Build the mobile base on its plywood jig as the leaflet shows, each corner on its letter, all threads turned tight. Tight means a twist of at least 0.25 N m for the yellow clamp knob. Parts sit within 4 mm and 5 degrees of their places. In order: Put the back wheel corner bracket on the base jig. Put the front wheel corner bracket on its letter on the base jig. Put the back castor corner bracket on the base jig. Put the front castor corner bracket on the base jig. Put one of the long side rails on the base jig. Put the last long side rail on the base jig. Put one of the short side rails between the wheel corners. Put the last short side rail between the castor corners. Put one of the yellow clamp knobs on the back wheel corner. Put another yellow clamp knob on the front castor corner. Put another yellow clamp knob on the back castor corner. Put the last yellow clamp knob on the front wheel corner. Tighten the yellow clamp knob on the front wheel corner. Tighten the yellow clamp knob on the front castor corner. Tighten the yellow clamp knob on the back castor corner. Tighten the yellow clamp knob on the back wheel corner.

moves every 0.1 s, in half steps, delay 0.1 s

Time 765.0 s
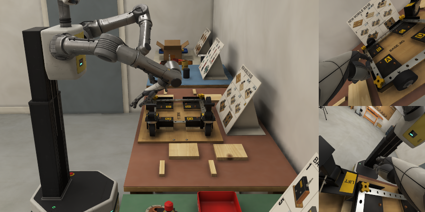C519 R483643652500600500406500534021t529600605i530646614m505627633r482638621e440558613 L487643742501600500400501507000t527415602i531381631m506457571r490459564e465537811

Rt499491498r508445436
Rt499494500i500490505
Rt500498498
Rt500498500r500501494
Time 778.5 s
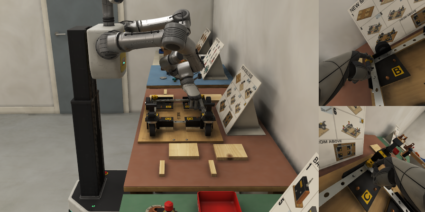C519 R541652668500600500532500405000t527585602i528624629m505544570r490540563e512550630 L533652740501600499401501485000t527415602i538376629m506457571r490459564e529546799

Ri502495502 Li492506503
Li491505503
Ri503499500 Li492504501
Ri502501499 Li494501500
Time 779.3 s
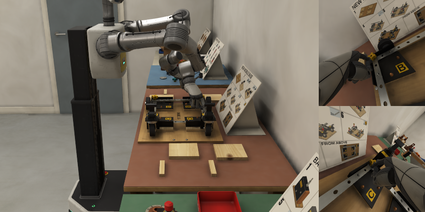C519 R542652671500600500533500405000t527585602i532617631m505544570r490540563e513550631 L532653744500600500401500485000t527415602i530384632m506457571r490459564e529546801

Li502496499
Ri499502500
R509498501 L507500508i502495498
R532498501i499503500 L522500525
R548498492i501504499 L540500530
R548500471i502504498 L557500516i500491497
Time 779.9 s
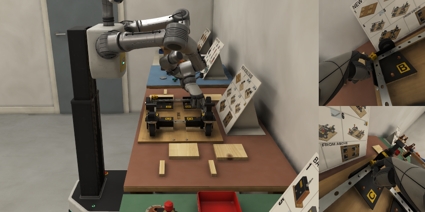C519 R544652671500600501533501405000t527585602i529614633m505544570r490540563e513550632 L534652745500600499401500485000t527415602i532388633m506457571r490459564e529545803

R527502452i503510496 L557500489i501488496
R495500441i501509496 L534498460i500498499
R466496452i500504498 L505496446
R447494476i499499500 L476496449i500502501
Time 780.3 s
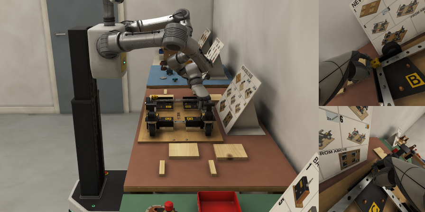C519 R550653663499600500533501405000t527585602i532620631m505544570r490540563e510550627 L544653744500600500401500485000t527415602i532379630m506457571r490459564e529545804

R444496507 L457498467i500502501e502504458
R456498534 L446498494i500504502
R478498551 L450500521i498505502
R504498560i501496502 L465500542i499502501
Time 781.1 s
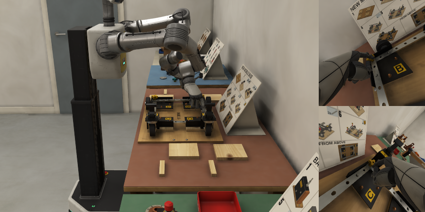C519 R542652671499600500531500405000t527585602i527620631m505544570r490540563e513550632 L532652743500600499401500488000t527415602i544378628m506457571r490459564e529544801

R492462500i502500500 L499472498i491506502
R483462486i501502500 L504470472i500501500
R480472483 L504472459i503498499
R486486490i499501500 L505474461
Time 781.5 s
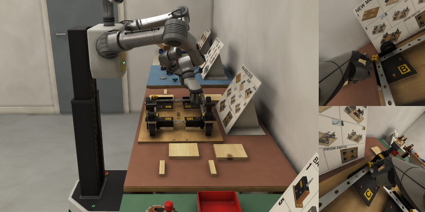C519 R541645672500600500533500405000t527585602i532618631m505544570r490540563e511545630 L532647744500600499401500485000t527415602i528384632m506457571r490459564e528540801

R496494499 L504482474500502500500
L503492489500502500500
hold
hold
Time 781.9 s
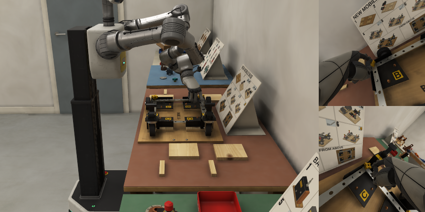C519 R540643670500600500533501405000t527585602i531619631m505544570r490540563e510544629 L533643737500600500401500486000t527415602i531382631m506457571r490459564e527538797

hold
hold
hold
hold
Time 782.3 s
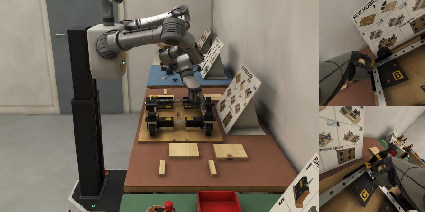C519 R540643670500600500533500405000t527585602i531619631m505544570r490540563e510544629 L533643737500600500401500485000t527415602i531382631m506457571r490459564e527538797

L498498501
hold
hold
L498498501
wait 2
Lt498505507i500501501m500501502
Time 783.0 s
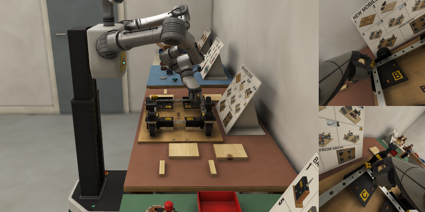C519 R540643671500600500533500405000t527585602i531619631m505544570r490540563e510544629 L533643737500600500401500485000t527415602i531382631m506457571r490459564e527538797

Lt494523522i498502502m500500522r500500501
Lt486564534i496506503m500476552r500499504
Lt485577526i495506503m501443560r500498506
Lt488570510m501433542r499498506
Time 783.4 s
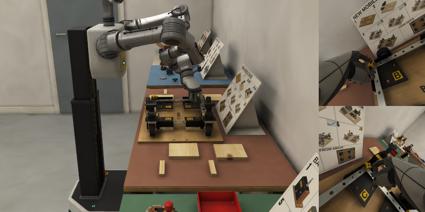C519 R540643671500600500533500405000t527585602i531619631m505544570r490540563e510544629 L533643737500600500401500485019t518452632i528385634m505450609r490459566e527538797

Lt493542498m501452514
Lt497520496m501478501r500499502
hold
hold
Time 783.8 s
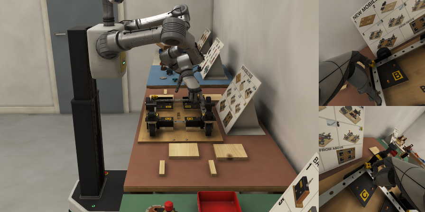C519 R540643671500600500533500405000t527585602i531619631m505544570r490540563e510544629 L533643737500600500401500485104t509508634i526388635m507389636r489457571e527538797

Rt498495507i500499500m500499502
Rt494477522i498497501m500500522r500501501
Rt486437534i496495503m500523553r500501504
Rt485423527i495492504m501557561r500502506
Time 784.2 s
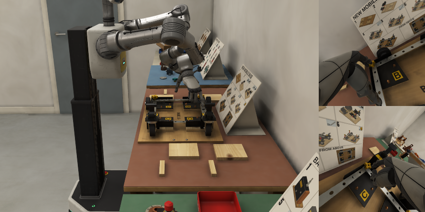C519 R540643671500600500533500405000t524573616i530617632m505541582r490541564e510544629 L533643737500600500401500485104t509510633i526388635m507388635r490456571e527538797

Rt488435511i497495502m501567542r500502506
Rt494459498i498498501r499502504
Rt497479496m501522500
Ri500501500
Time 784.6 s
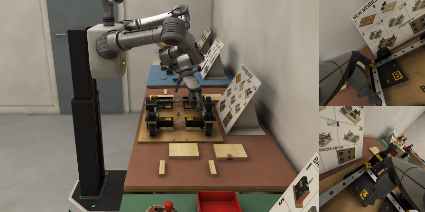C519 R540643671500600500533500405100t509495634i525613635m506609636r489543571e510544629 L533643737500600500401500485104t509510633i526388635m507388635r490456571e527538797

Rt500499499i500497500m500500499 Lt501495501i500503501m500501500
R499488502499504498500t501506500i500493501m500494500 L501488502500496500500t501492501i500506501m500504500
R500480500499510498500t501509500i500491500m500490500 L505478503500490500500t502490501i500509500m500508500
R501476498500518500500t502510500i500490500m500489500 L512476505500480500500t502490500i500510500m500510500
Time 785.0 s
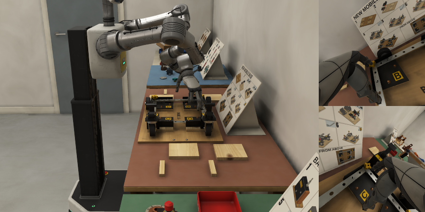C519 R540641670501600500530500405092t510497634i525606636m507606635r489543571e509543629 L534641737500600500402500482093t510502634i525395636m507392635r490456571e527537797

R502482493498528501500t502510500i500490500m500489500 L521482506500472500500t502489500i500509499m500511500
R504488493498532501500t502511500i500490500m500489500 L526488509500468500500t502489500i500510500m500511500
R504492493500534500500t502511500i500489500m500489500 L528492508500468500500t502489500i500510500m500511500
R505494494500534500500t502511500i500489500m500489500 L526494509500468500500t502490500i500511500m500511500
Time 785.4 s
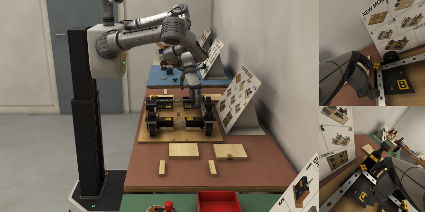C519 R541639669500600500512500401069t512508634i525594635m507594635r489543571e510543629 L538639738500600500406500465070t512491634i525405635m507404635r490456571e527537797

R504494493500534500500t500503500i500499500m500499500 L525496507499468498500t501496500i500505500m500511500
R504494493500532500500t501512499i500495500m500495499r500500498 L525496507499466498500t500497500i500505500m500505500
R504496493500532500500t500500501i500498500m500498500r501500500 L525498507500466500500t499500500i500501500m500501500
R506498492500536500500t500502500i500495500m500496500 L526500509500466500500t500491499i500506499m500503499r500500499
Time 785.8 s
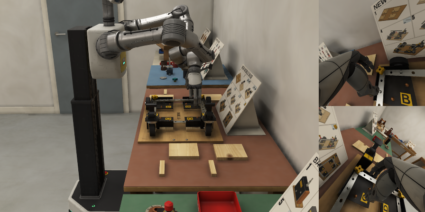C519 R542638667500600500488500401052t513519633i525587636m507586635r489543570e510545629 L544638739500600500418500443054t513484634i525414636m507415636r490456571e527539795

R506500492500540500500t500508499i500495499m500495499r501500500 L528502508500466500500t500499500i500502500m500502500r499500500
R507498489500548500500t500501500i500499500m500499500r500500501e506512505 L528502508500466500500t500496500i500502500m500503500
R509498487500554500500t500498500 L525502507500466500500t500503500i500499500m500500501r500500501
R508496485500558500500 L526506509500464500500
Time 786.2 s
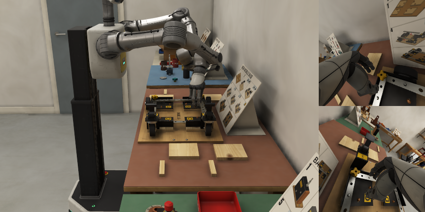C519 R545638664500600500453500412047t514521634i525583635m507583635r490543571e511548629 L551639740500600500436500423047t514480634i525417635m507417635r489456571e528544793

R508498485500560500500 L526512509499466498500t500502500m500499500
R510498484499560498500 L521520506499474498500
R510498486500560500500 L512524505500484500500
R509498487500560500500 L506518505500492500500
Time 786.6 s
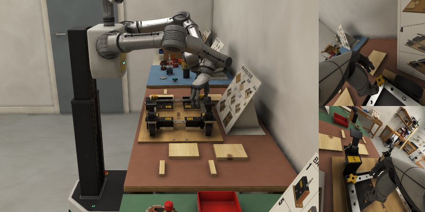C519 R547638661500600500424500436050t513518634i525584636m507584635r490543571e511551628 L555642741500600500452500413050t513482634i525416635m507416636r489456572e529548792

R509498487500560500500
R508498485499558498500
R508498485499558498500
R508498485499556498500
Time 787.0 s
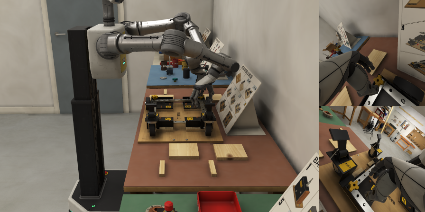C519 R549638658500600499404500473050t513518634i525584636m507584635r490543571e509556625 L556644741500600500453500411050t513482634i525416635m507416636r489456572e529550791

R509498487500552500500
R505498490502544499500
R504498493502538499500
R504500493499534498500
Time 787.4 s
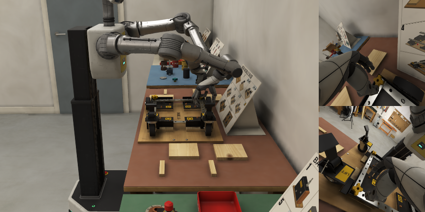C519 R551638655500600500400500509050t513518634i525584636m507584635r490543571e507559622 L556644741500600500453500412050t513482634i525416635m507416636r489456572e529550791

R504500493499534498500
R504502493500534500500e496508495
R504504493500534500500
R504506493499534498500
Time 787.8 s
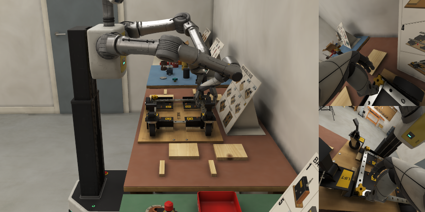C519 R552639653500600499406500533050t513518634i525584636m507584635r490543571e505561619 L556644741500600500453500412050t513482634i525416635m507416636r489456572e529550791

R504510493499532498500
R503516495502526499500
R501520498502518499500
R498514499
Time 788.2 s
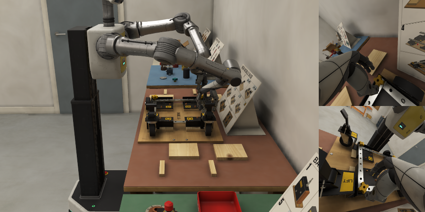C519 R553642651500600500415500552050t513518634i525584636m507584635r490543571e503563616 L556644741500600500453500412050t513482634i525416635m507416636r489456572e529550791

R498504501
hold
hold
hold
R497506503 L499506502
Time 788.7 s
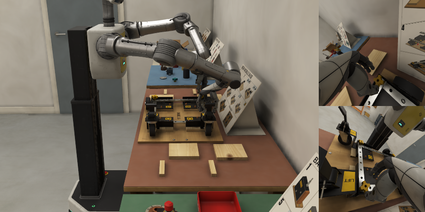C519 R554643651500600500416500554050t513518634i525584636m507584635r490543571e502564616 L556644741500600500453500412050t513482634i525416635m507416636r489456572e529550791

R497516503 L499516502500498500500
R496526501500498500500 L499526502
R496530501 L499530502
R497528503 L499528502
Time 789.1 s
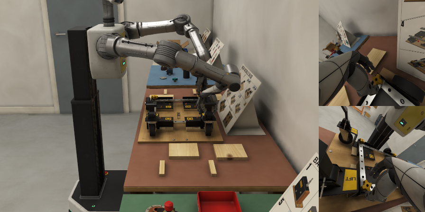C519 R553648651500600500415500553050t513518634i525584636m507584635r490543571e503566616 L556648742500600500454500411050t513482634i525416635m507416636r489456572e530552790

R499522502 L499522502
L497512503
R496502501
hold
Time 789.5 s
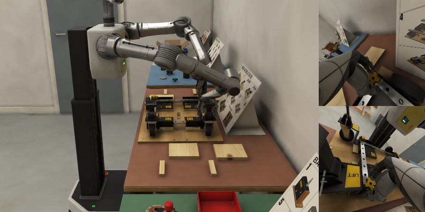C519 R553652651500600500415500553050t513518634i525584636m507584635r490543571e503569617 L556652742500600500454500411050t513482634i525416635m507416636r489456572e530556790

hold
Rt500501500i500498500m500499500 L498498501t500498501i500501501m500502500
Rt501504500i500495500m500496500 Lt501495501i500504501m500505500
Lt501495500m500505500
Rt501504500i500495500m500496500 Lt501495500i500506500m500505500
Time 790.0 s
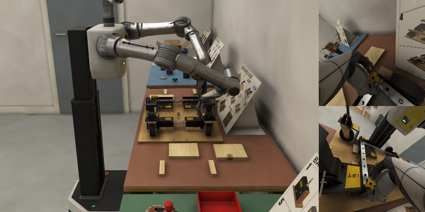C519 R553652651500600500415500553047t513519634i525582636m507582635r490543571e503569617 L556652742500600500454500411047t513481634i525417636m507418635r489456572e530556790

Rt501503500i500495500m500496500 Lt501495500i500507500m500505500
Rt500503500i500495500m500496500 Li500507500m500505500
Rt500503500i500495500m500496500 Lt501496500i500507500m500505500
Rt500503500i500495500m500496500 Lt501495500i500507500m500505500
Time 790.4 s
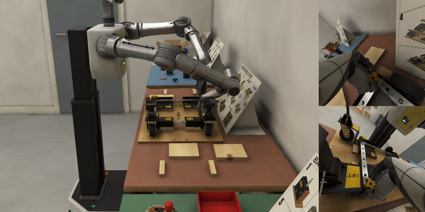C519 R553652651500600500415500553037t514523634i525575636m507577635r490543571e503569617 L556652742500600500454500411033t514474634i525425636m507425636r489456572e530556790

Rt500503500i500495500m500496500 Lt501495500i500507500m500505500
Rt500503500i500495500m500496500 Lt500500499i500502500m500505500
Rt501503501i500494500m500496501 Li500502499m500503500
Rt501504500i500500499m500496500 Lt501487497i499509497m500505498r500500499
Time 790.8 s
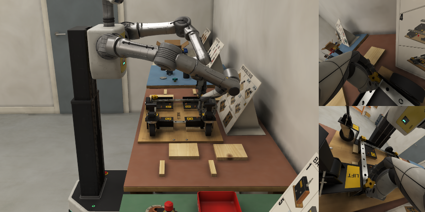C519 R553652651500600500415500553029t515526634i525570636m507572635r490543571e503569617 L556652742500600500454500411026t515473635i526430637m507430636r489456572e530556790

Rt500499500i500500499m500495500 Lt503475494i498514496m500509496r500500497
Rt501506499i500494499m500497499 Lt504467489i497517494m499513493
Rt501517496i499488498m500493497r500500497 Lt503469489i497517494m499513494r500500497
Rt503528491i498483495m500488494 Lt503472491i498516495m499512495r500500497
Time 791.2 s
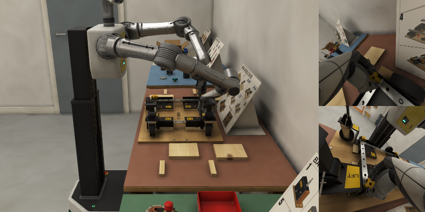C519 R553652651500600500415500553027t515527634i526570635m507570636r490543571e503569617 L556652742500600500454500411023t515471634i526431636m507431635r489456569e530556790

R499498502500504500500t503531490i497483494m499486494r500500497 L499498502500506500500t502478493i499514496m500509496r500500497
R499498502500526500500t503530490i497482494m499486494r500500497 L499498502500528500500t502478493r500500497
R499496502500550500500t503527491i497484495m499488495r500500497 L500498500500554500500t502478493r500499497
R499498502500564500500t502523493i498486496m500489496r500500497 L500498500499568498500t502474492i498516495m499510496r500499497e498468520
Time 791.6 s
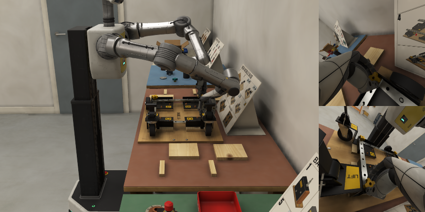C519 R553652651500600500419500559023t515529634i526568636m507569635r490543568e502569616 L556652742500600500447500415023t515471634i526431636m507431635r489456566e530555790

R501498502500568500500t502526492i497485495m499488495r500500497 L498498501499572498500t503472491i497518494m499511496r500499497
R501498502499568498500t503529490i497484494m499486494r500501497 L497498503500572500500t503469489i497520493m499510496r500499497
R501498502499568498500t503530489m499484493r500501497 L498498507501572502500t503470489m500508497
R501498502499570498500t503530489i497483494m499484493 L498498507500572500500t503471489r500499499
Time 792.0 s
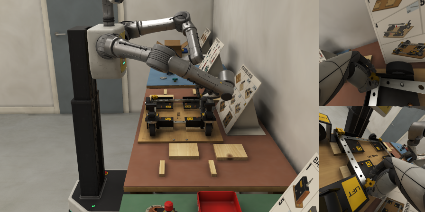C519 R554652652500600499459501591023t515529634i526567636m507570636r490544563e492568606 L557652740500600500411500455019t515469634i527433636m506434634r489455561e529547797

R500498500501570498500t503530489r499501498 L499498511500568500500t503470489m501511496r500499499
R500498500501570498500t503530489i497484494 L499498511500546500500t503471490i497509497
R500498500500570500500t503530489r500501499e458480471 L502498512t503471489i497509496m501513495
R498498501500570500500t503530490r500502499 Lt503471489i497511496m501514495
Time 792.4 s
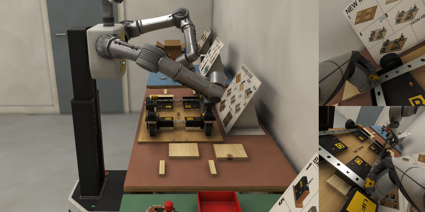C519 R554652652500600500500500600023t515529634i526566636m508570636r489545561e484567601 L556652740500600500401500490014t516467634i526441634m505433634r489454560e528544803

R494498502502564499500t503529490i498489496 Lt503471489
R493496504502542499500t503529489 Lt503470489
Rt503530489i497486495m499486494 Lt503470489i497511496m500515495
R490498509t503530489i496484494m500490496 Lt503470488
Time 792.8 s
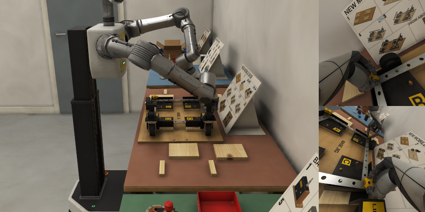C519 R555652651500600500539500592017t515532634i527565635m506564633r489547560e478562597 L556652740500600500400500491014t516467634i526441634m505433634r489454560e528544803

Rt503530489i495482494m500496500 Lt503469488i497512495m501515494
Rt503530489i495481494m501499501 Lt503469488m501515494
Rt503531488i495480493m500498500 Lt503469488i497511496
Rt503532488i495479492m500497499 Lt503469488
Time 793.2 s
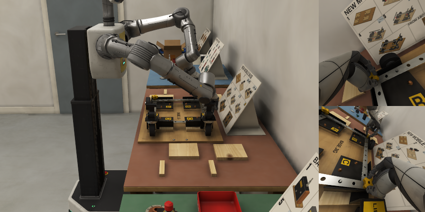C519 R555652651501600500540499591013t516532634i528565636m506558632r489547560e477562596 L556652739500600500400500491013t516467634i526442635m505433635r489454560e528544804

Rt503532488i494479492 Lt503469488
Rt502525492i495484495m500498500 Lt503469488i497511495
Rt501509498i498495499m500499500 Lt503469488
Rt500500499i501500500m500501500 Lt503469488
Rt500500499i500501500 Lt503469488
Rt500500499m500502500 Lt503469488
Ri500502500m500503501 Lt503469488
